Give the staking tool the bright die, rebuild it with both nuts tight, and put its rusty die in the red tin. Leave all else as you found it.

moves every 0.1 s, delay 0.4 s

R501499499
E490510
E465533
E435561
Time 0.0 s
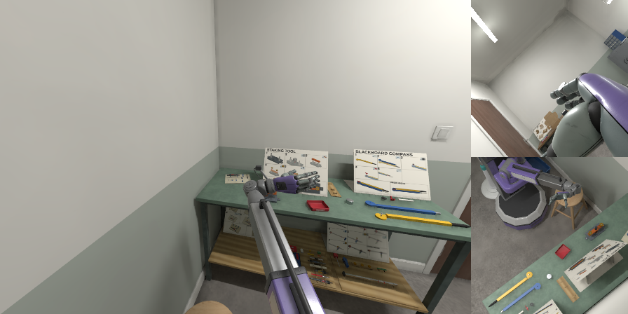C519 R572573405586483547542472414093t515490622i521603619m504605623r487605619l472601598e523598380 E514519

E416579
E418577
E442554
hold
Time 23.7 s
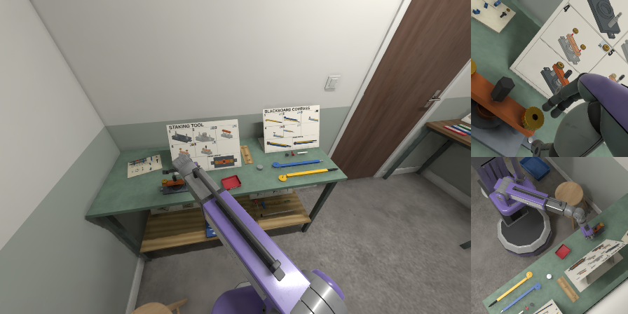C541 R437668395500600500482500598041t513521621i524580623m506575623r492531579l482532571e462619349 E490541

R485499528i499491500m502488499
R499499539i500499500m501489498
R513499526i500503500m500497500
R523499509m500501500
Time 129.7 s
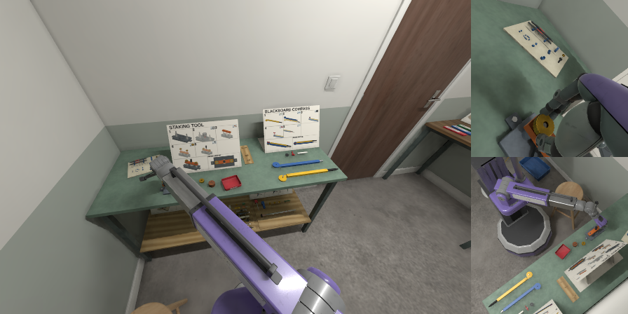C541 R405669393500600500449500586021t513529622i524565623m512565623r492528565l484531557e441619354 E490541

R500499499500514500500
R500499499500514500500i497479493m502486494l500500501
R499499499500512500500m504488495
R499499499500508500500
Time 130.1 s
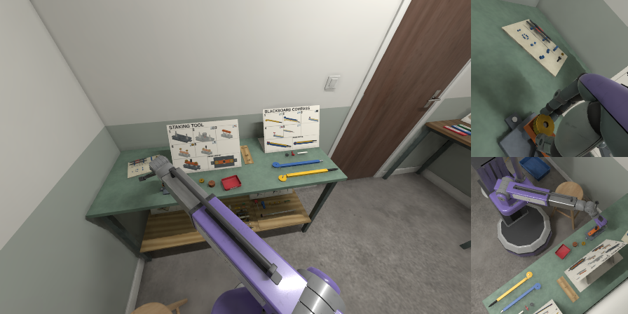C541 R405669393500600500455500589019t513529622i523565623m503561621r492529565l484531556e439619353 E490541

R501499500500498500500t513538479m501485493
hold
R500499499
hold
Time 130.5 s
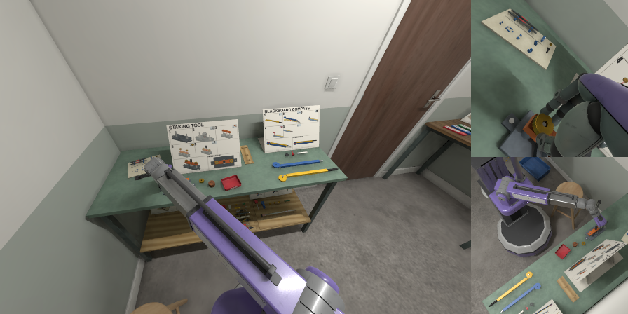C541 R405669394500600500468500595019t512530622i523565623m505562622r492529564l483531556e437619351 E490541

hold
Rt509528487i498484495m500489495r500500499
R499498499t503509498i499495499m500497499l500500501
Rt500499500i500501500m500501500r499500500l500500499
R499497499r499500500l501500500
R500497499i500501500m500501500r500500499l501500500
R500496499t501500500i500501500r501500500
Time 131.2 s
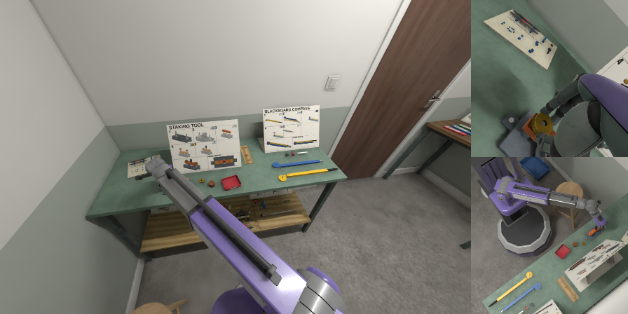C541 R406669394500600500465500594020t514529622i524566623m505562622r492529564l483531556e437619352 E490541

R501491499t501498499i500503500m500502499
R503485500t502493499i500507500m500507500r500500503l500500505
R510485501500501500500t502491500i500509500m501512500r499499506
R519490503500502500500t501494501m501509501r499501509l499501510
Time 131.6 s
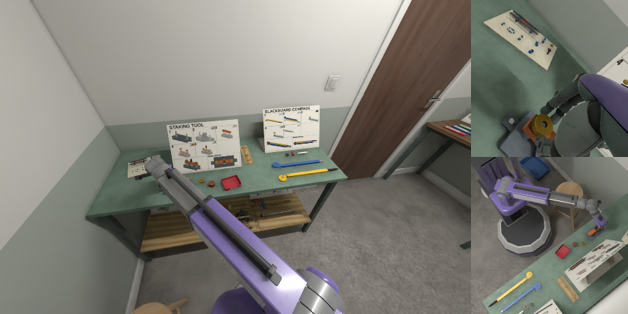C541 R406668393500600500466500594025t513527622i524568623m505564623r492529564l483531556e437619352 E490541

R532498504500504500500i500503500l500500505
R543505506500505500500i500499500l500500506
R551510507500505500500t500501500r500501503l500500505
R555512509500505500500r500501503
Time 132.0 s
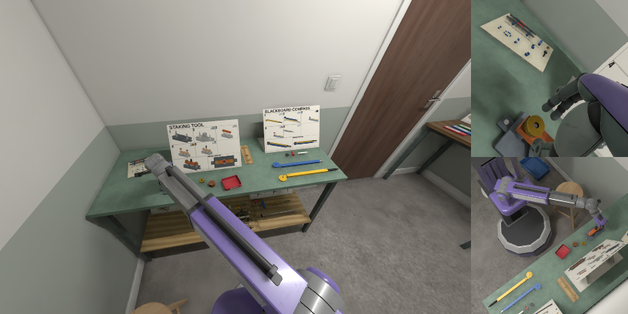C541 R409664394500600500467500594042t515519622i524577623m506575623r492529570l483531562e440615352 E490541

R554512509500506500500r500501503
R551511508500506499500l500501502
R545510506500505499500
R538508506500504499500l500501501
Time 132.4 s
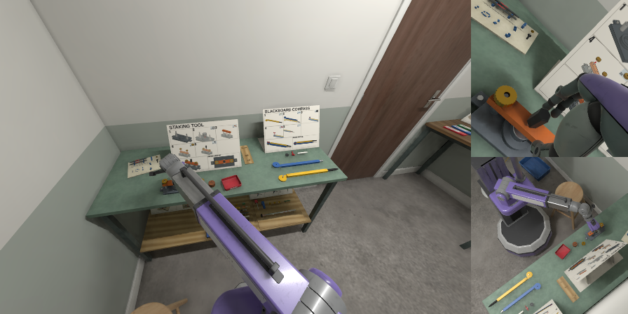C541 R427667397500600500473500596042t515519622i524576623m506576623r492531576l482531568e456618352 E490541

R531506505500503500500l500501501
R524504504500503500500
R515502501
hold
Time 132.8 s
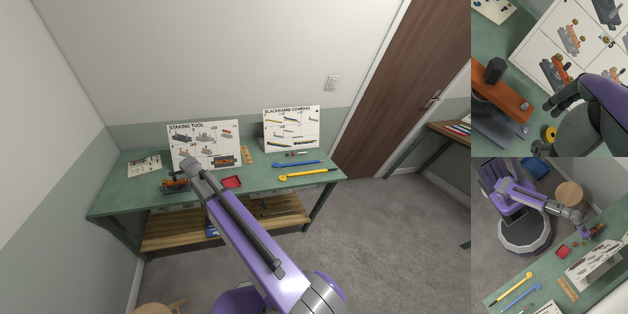C541 R445672400500600500480500598042t515519622i524576623m506576623r492531578l482532570e470622353 E490541

hold
hold
R500505506
R499510512
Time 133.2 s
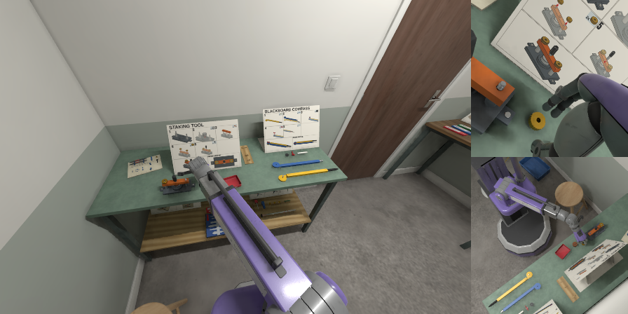C541 R452673401500600500483500598042t515519622i524576623m506576623r492531578l482532570e475623353 E490541

R499516515
R499518512
R500518506
R500515502
R501507500
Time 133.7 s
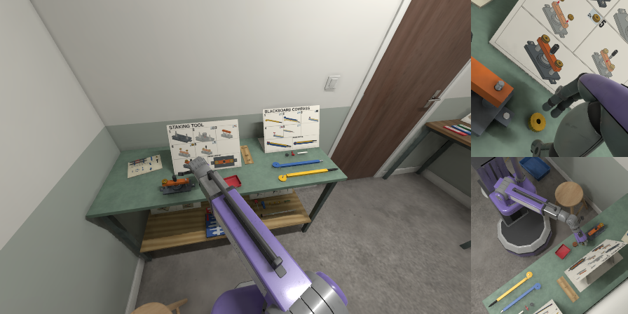C541 R451676404500600499483500598042t515519622i524576623m506576623r492531578l482532570e474626357 E490541

R501502499
hold
hold
hold
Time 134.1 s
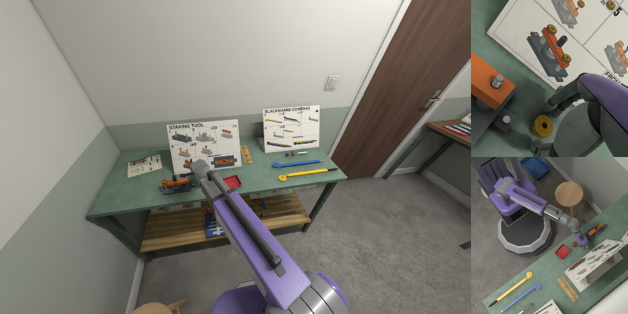C541 R451682406500600500483500598042t515519622i524576623m506576623r492531578l482532570e473630359 E490541

Rt500504500i500496500m500496500
Rt500505500i500495500m500495500
Rt500505500i500494500m500495500
Rt500505500i500494500m500495500
Rt500505500i500494500m500495500
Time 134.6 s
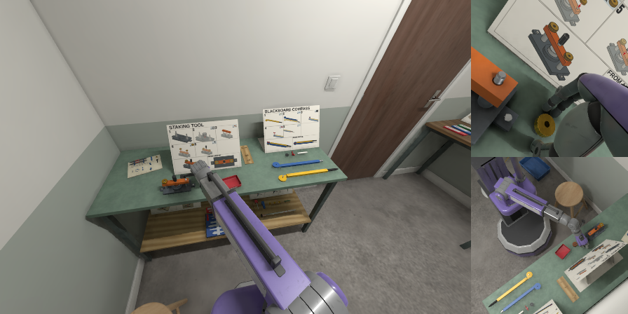C541 R451683406500600500483500598040t515520622i524575623m506575623r492531578l482532570e473631359 E490541

Rt500505500i500494500m500495500
Rt500505500i500494500m500495500
Rt501503499i500497499m500499499
Rt501509497i499495499m500497498r500500498l501500499
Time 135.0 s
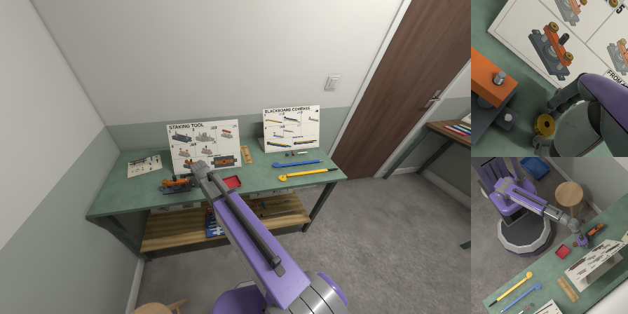C541 R451683406500600500483500598028t515525622i524568623m506569623r492531578l482532570e473631359 E490541

Rt502515495i498493498m500494497r500499496l501499496
R501495500t502516495i498492498m500493498l502499496
R501487500t502516495i499491498m500492498r500499496l502499496
R501477500r500499496l502500496
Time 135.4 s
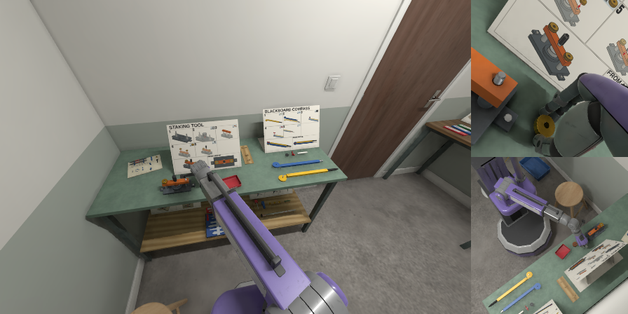C541 R451683406500600500483500598024t515527622i524565623m506566623r492531578l482532570e473631359 E490541

R501470499r500499496l501499496
R498470498500496500500r500499496l501499496
R495475497500491500500r500499496l500499496
R491482495500483500500r500499496
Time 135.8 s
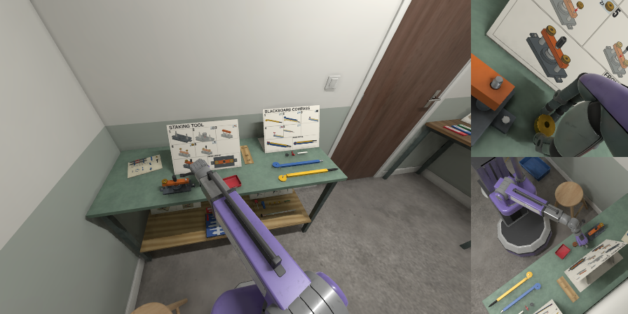C541 R451679406500600500483500598022t515528622i524565623m506566623r492530574l484531565e473627359 E490541

R488487494500477500500r500499496l500500498
R485490492500472500500r500499496l500501498
R482490492500468501500
R481490491500467501500
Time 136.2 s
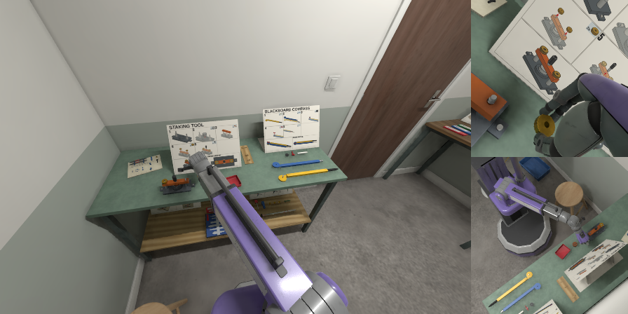C541 R449669405500600500471500596022t515528622i525565623m506565623r492529569l484530560e474619359 E490541

R482491491500467501500r500500497l500500499
R483492491500468501500
R484493493500471501500
R486494494499475501500
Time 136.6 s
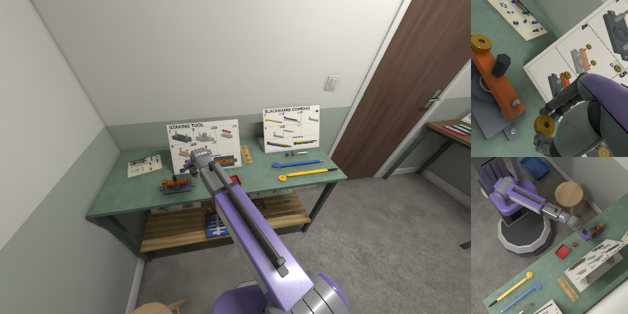C541 R443666403501600500439500579022t515528622i525565623m506565623r492528566l483531557e475617361 E490541

R489497494499479501500
R492501495499484501500
R495505497500489500500
R497505498500494500500
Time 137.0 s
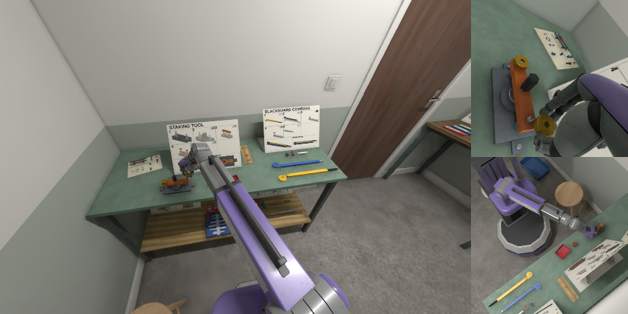C541 R435663399500600501410500544022t515528622i525565623m506565623r492528564l483531556e474614368 E490541

R500503499
R501500499
hold
hold
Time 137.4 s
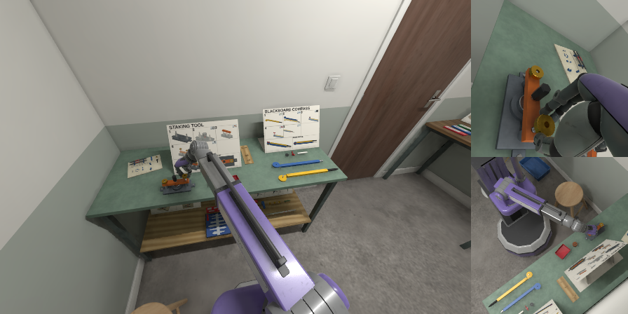C541 R432664398500600500404500529022t515528622i525565623m506565623r492528564l483531556e473615372 E490541

R501499499
R501500499
R501501499
R501502499
R501503499
R501503500
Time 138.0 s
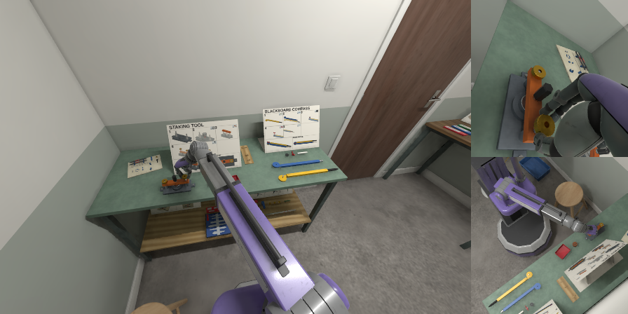C541 R432665398500600500404500528022t515528622i525565623m506565623r492528564l483531556e472616372 E490541

R501503500
R501504499
hold
R501500499
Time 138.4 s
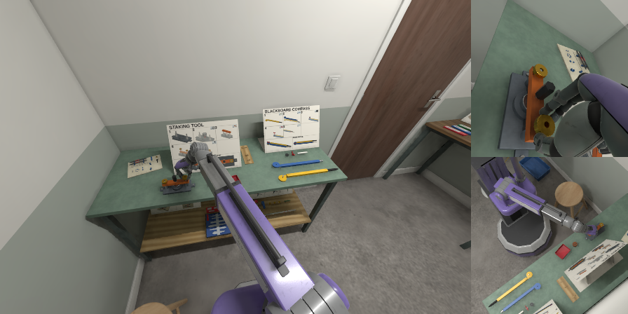C541 R432666398500600500404500528022t515528622i525565623m506565623r492528564l483531556e472617372 E490541

R501500499
hold
hold
R501500499500516500500
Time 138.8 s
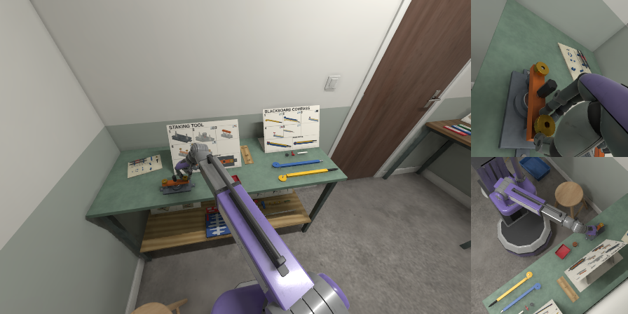C541 R432668398500600500404500528022t515528622i524565623m506565623r492528564l483531556e472618372 E490541

R501500499500533500500
R501500499500543500500
R501500499500545500500
R501500499500545500500
R501500499501545500500
R501500499501545499500
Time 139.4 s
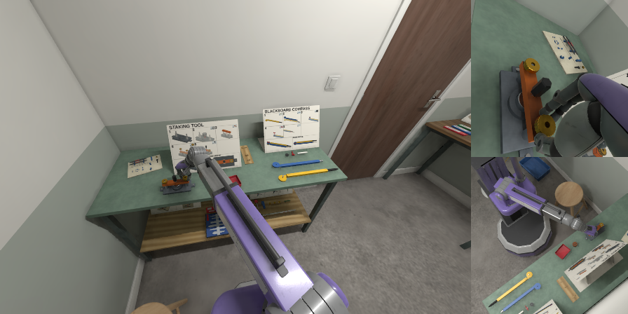C541 R432668398500600499420500560022t514528622i525565623m507566623r492528564l483531556e470618364 E490541

R501500499501541499500
R501499499501528500500
Rt504515495i498491498m499492497r499501499
hold
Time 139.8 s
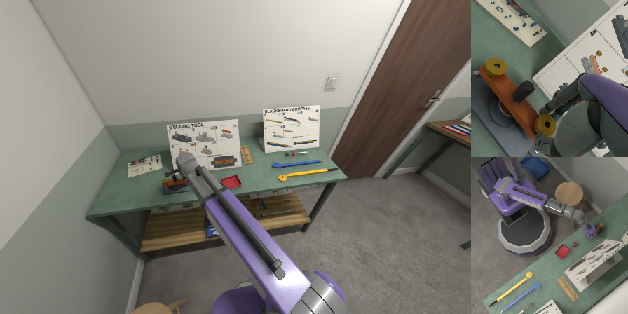C541 R432668398500600499469501595022t514529622i525565623m507566623r492528564l483531556e461618354 E490541

hold
Rt501508498i499495499m500496499r500500499
Rt499500500i501500500m501500500r500499500
Rt499499500i500501500m501501500
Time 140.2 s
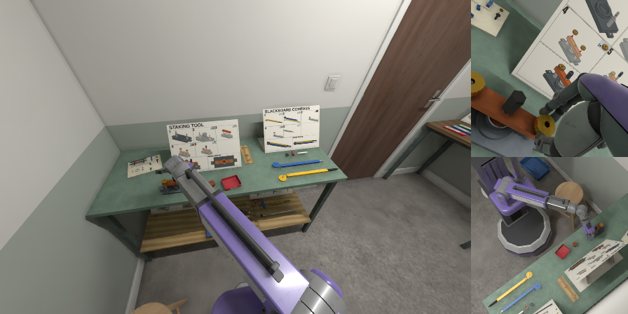C541 R432668398499600500493500600022t515529622i525565623m506566623r492528564l483531556e455618352 E490541

Rm500501500
Rt500499500m500501500
Rt500499500i500501500m500501500
R501499500500498500500t500495500i500505500m500505500r500501500l500500501
R501500500500495500500t500492500i499510499m500509499r500500503l500500505
R501500500500493500500t500494500i499508500m500507500r500502507l500499507
R500500498500493500500i499504500m500503500l500501507
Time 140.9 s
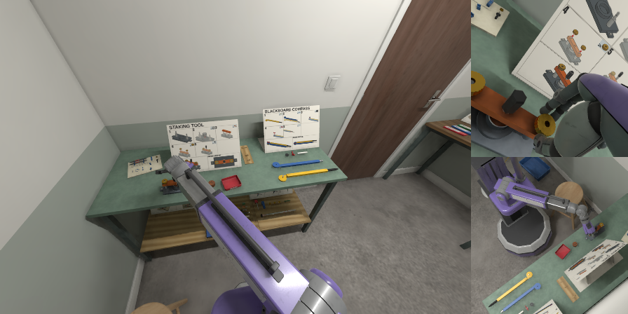C541 R432668398500600500493500600026t515527622i525568623m506568623r492528565l483531556e455619352 E490541

R494499487500495500500r500501504l500501505
R491499477i500499500r499501503l500501503
R501499483r499501503l500501502
R514500495m500493499r500501503l500501502
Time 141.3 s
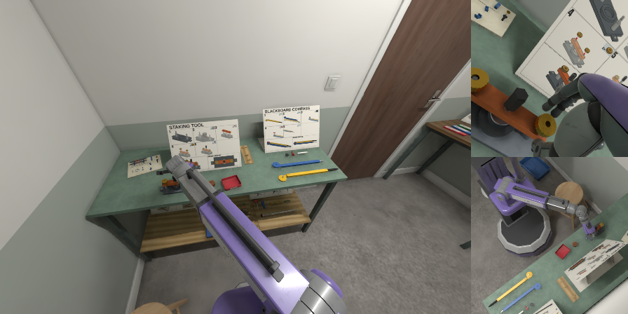C541 R432668398500600500485500599041t515520622i524576623m506576623r492529571l482530562e457619352 E490541

R524500501m500486498r500501503l500501502
R526500504m499484498r500501503l500501502
R514499521i497490500m499485497l500501505
R498499538i496485500m499494499
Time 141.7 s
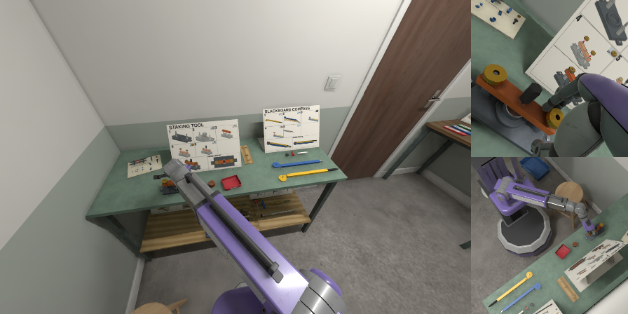C541 R431668392500600501482499598047t515520622i524576623m507587624r491530574l482531565e456619347 E490541

R484499531m500502500l500500503
R479500509i500499500m500505501
R476499496i501502500
R476500493t510507500i501503500
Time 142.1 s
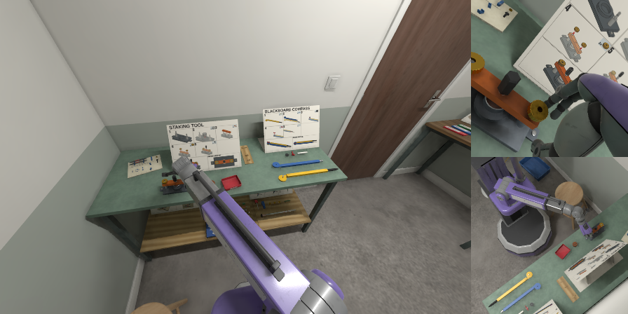C541 R436668401500600500482500598038t515520622i524575623m506570622r491531578l482532570e461619355 E490541

R488500477t515511499
R504500462t511514498
R518498469t502504499
R524498489t498499500
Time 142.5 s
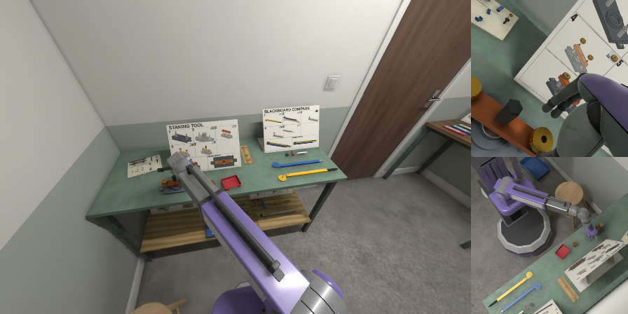C541 R427668402500600500482500598050t509510623i524575623m506575623r491531578l482532571e453619357 E490541

R528500501t497497501m499489499
R527500505m498485498
R514499522i497490500m499485498
R497499538t499500500i496485500m500495499
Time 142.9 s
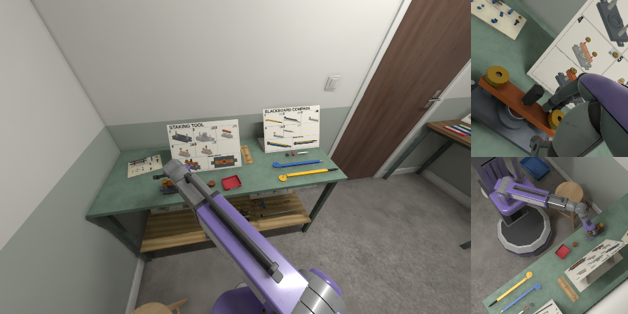C541 R430668392500600501482499598044t518522621i524576623m508587624r491531578l482532571e456619347 E490541

R483499531i498492500m500501501
R479500509i500499500m500504501
R476499497i501502500
R476499493t509507500
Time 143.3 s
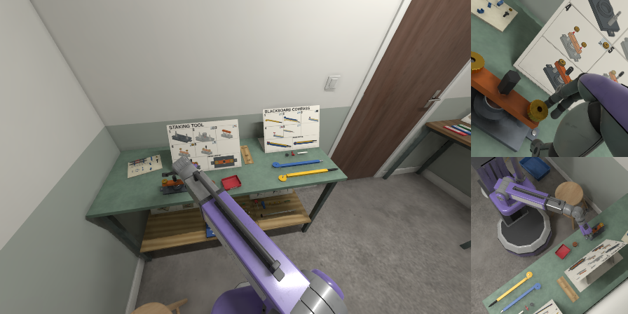C541 R437668398500600500482500598041t516519622i524577623m506572622r491531578l482532571e462619350 E490541

R487499477t514511499
R505500462t511514498
R519499469t502504499
R524499490t498499500
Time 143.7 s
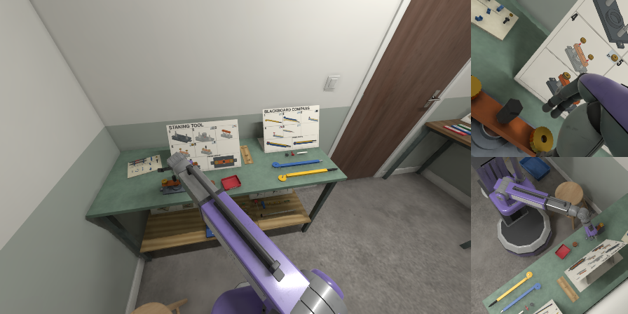C541 R427668402500600500482500598050t509510623i524575623m506575623r491531578l482532571e452619357 E490541

R527500502t497497501m499489498
R526499505m498484498
R514499521i496490500m499485497
R498499538i496485500m500495499
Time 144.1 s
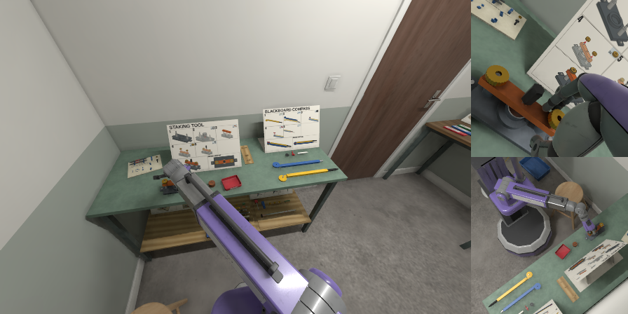C541 R431668393500600501482499598046t517522621i525577623m508588624r491531578l482532571e458619347 E490541

R484500530m500502501
R478499510i500499500
R475499497i501502501m500503501
R476499493t509508500i501503500
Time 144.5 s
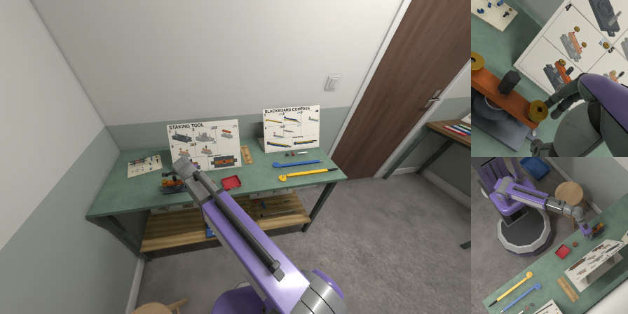C541 R436669401500600500482500598039t516519622i523575623m506571622r491531578l482532571e461619355 E490541

R488500477t513512499
R505500462t509514498
R519499469t501503499
R524498489t498499500
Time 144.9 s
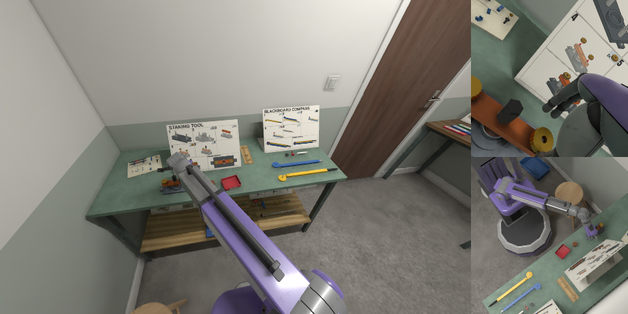C541 R428669403500600500482500598051t507509623i523575623m506575623r491531578l482532571e454619358 E490541

R527499502m499489498
R526499505t498498500m498484497
R514499521i497490500m499485497
R498499538i497485500m500495499
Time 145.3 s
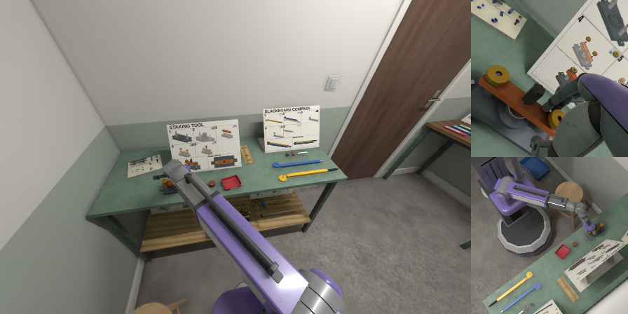C541 R432669392500600501482499598046t517522621i525578623m508588624r491531578l482532571e458619347 E490541

R484500530m500502501
R478500510i500499500
R476499497t503503500i500502500m500503501
R476499493t510506500i500503500
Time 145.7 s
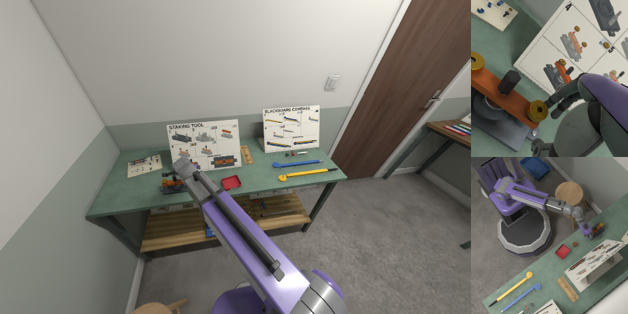C541 R436669401500600500482500598038t515520621i524575623m506571622r491531578l482532571e461619355 E490541

R487500477t517510500
R503500462t514513499
R518499469t503504500
R524498490t498499500
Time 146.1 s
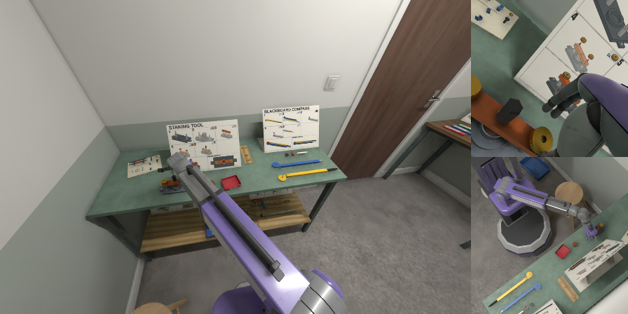C541 R428669402500600500482500598050t507510623i523575623m506575623r491531578l482532571e453619357 E490541

R528499502t496498500
R527500504t497498500m498485498
R514499521i497491500m499486497
R497499538i497486501m500495499
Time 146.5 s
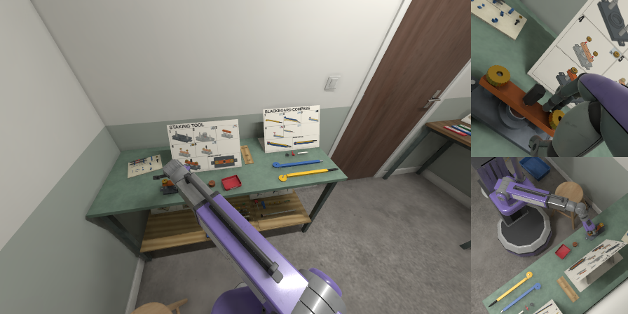C541 R431669393500600501482499598046t518522622i524577623m508587624r491531578l482532571e458619347 E490541

R484499531i499492500m500501500
R479500509i500499500m500504501
R476499496i501502500
R477499495t509507500
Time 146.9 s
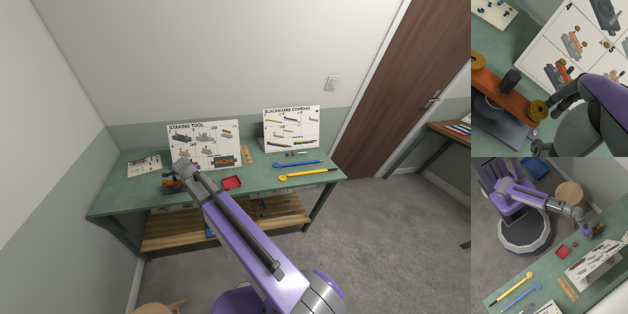C541 R437669398500600500482500598040t515520622i523578623m506572622r491531578l482532571e462619350 E490541

R494500491t514511499
R515500485t510514498
R519499486t504507499
R510498493t500503500
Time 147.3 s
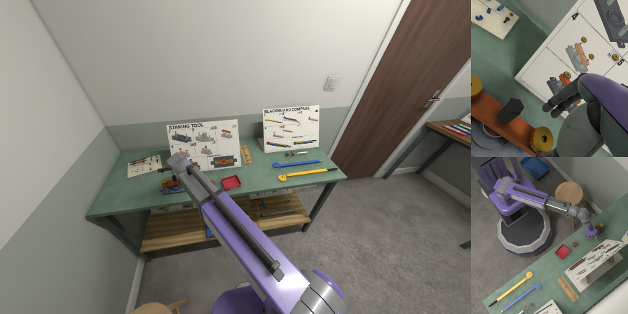C541 R429669403500600500482500598050t505510623i523575623m506575623r491531578l482532571e455619357 E490541

Rt497498501
Rt497496501
hold
R498498492t499498500
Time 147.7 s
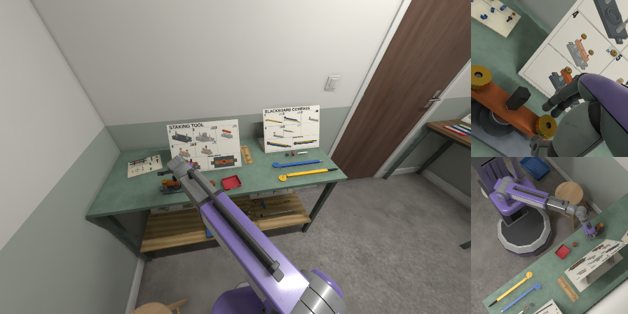C541 R432669398500600500483500598037t519523621i524575623m506576623r491531578l482532571e457620352 E490541

R492498479t499499500
R495497478
R507498489
R519499499m500488499
R527500501m500484498
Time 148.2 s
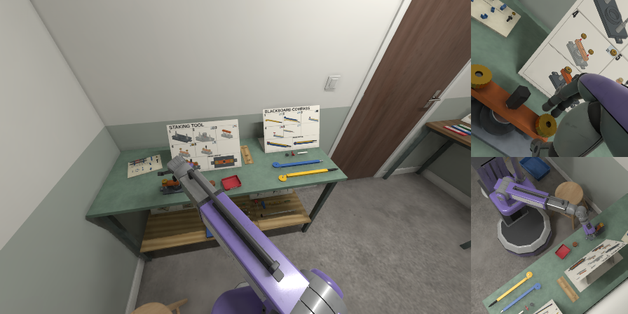C541 R431669397500600500483500598041t516520622i524575623m506576623r491531578l482532571e457619351 E490541

R521500512i497494500m499482498
R506499532i496486500m500487497
R489499537i497486500m500499500
R481499520i499497500m500505501
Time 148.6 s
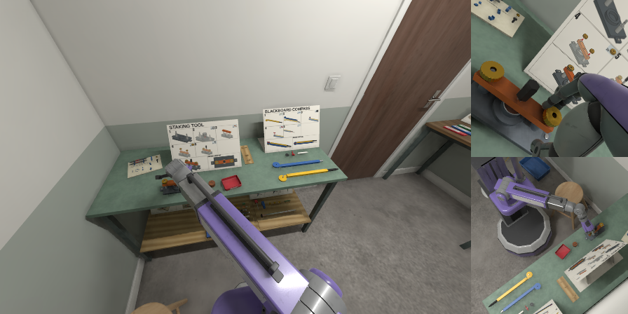C541 R433668393500600501482499598050t515519622i526581623m507587624r491531578l482532571e459619347 E490541

R478499501i500501500
R475499496t506507500i501503500
R481500486t511510499
R496500467t512514498m500501500
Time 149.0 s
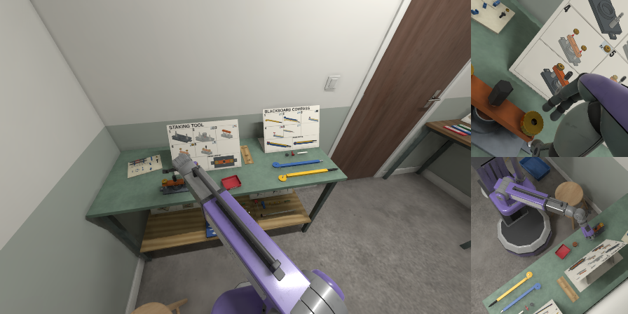C541 R434669404500600499483501598041t513515622i523573623m506571622r491531578l482532571e458619358 E490541

R513499462t504508499
R522498479t499500500
R526499498
R528500502m498486498
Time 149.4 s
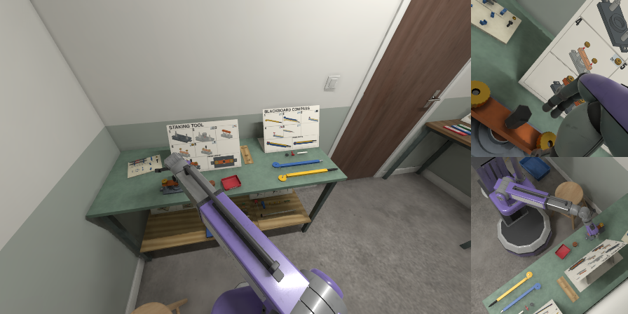C541 R427669400500600500482500598042t515518622i524575623m506575623r491531578l482532571e453619352 E490541

R521500512m498484498
R506499532t499499500i496486500m499489498
R489499536i497486499m500499500
R480499520i499497500m501503501
